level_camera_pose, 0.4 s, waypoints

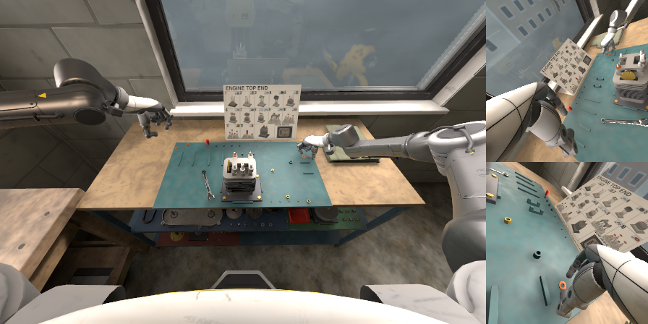R 332 647 585, -2 100 2, -70 -3 71, 14, tips 16 29 122, 18 72 123, 7 47 80, -11 43 71. L -287 371 447, 0 100 0, -58 0 -81, 16, tips 16 -28 122, 17 -73 124, 7 -47 80, -11 -44 71. Base. Head 0 50. Camera 668, 0 77 64, 100 0 0
R583662396498600502430497571014t500500500i500500500m500500500r500500500 L428593362500600500442500419016t500500500i500500500m500500500r500500500 B500500500 E500500

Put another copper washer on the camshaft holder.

R583665396498600502430497571014 Lr500500499
